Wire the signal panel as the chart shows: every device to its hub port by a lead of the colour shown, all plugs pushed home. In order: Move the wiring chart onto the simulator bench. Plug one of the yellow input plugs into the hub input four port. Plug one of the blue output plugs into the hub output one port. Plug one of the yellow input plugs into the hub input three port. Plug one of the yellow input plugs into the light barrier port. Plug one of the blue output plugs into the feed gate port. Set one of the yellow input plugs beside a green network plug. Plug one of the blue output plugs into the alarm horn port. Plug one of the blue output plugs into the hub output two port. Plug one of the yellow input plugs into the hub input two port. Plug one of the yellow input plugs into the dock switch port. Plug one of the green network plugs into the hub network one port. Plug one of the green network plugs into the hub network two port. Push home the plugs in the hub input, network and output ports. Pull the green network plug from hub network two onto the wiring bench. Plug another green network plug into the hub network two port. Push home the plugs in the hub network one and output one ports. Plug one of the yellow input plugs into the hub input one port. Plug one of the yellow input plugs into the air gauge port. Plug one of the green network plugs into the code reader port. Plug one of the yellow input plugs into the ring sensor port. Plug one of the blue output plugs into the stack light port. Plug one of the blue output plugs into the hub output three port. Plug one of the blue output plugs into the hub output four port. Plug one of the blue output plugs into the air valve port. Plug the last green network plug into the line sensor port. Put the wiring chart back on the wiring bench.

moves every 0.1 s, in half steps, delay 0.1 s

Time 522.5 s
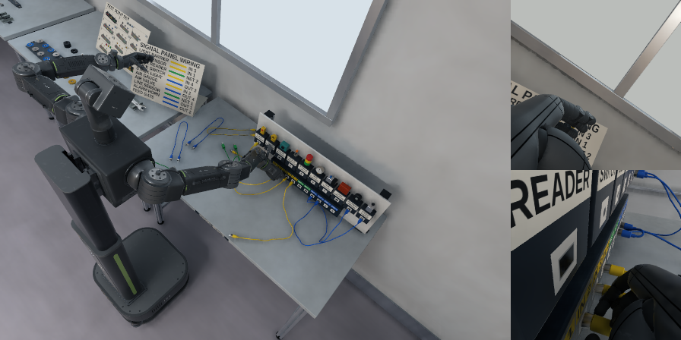C552 R571834500536583542571505430010t512523590i515555591m505537556r492535549l482534544e504761441 L404750587596526488487500401081t513510603i518411604m503410605r489410602l476412586e304731520

R496480490m500500504l500500503
R490464480t500497500i499504500r500500502l501500501
R470452460r500500502l501500501
R451452439i499501500e560444411
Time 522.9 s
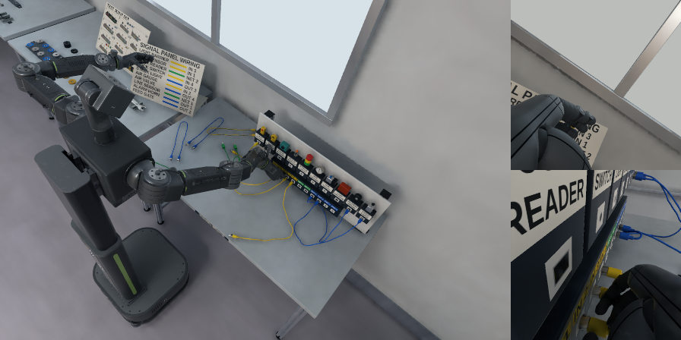C552 R571832499536583542571505430011t514523590i515557591m505536562r492534553l482533548e507760439 L404751587596526487487500401081t513510603i518411604m503410605r489410602l476412586e304731520

R444458432r500500502l500500501
R448468439l500500501
R464482457
hold
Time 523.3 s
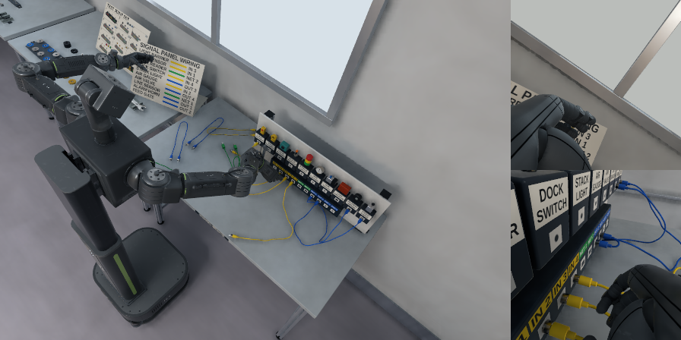C552 R564825491536583542571505430014t514521590i514558591m505536562r492534555l482533550e515752426 L404750587596526487487500401081t513510603i518411604m503410605r489410602l476412586e304731520

R492496488
hold
hold
hold
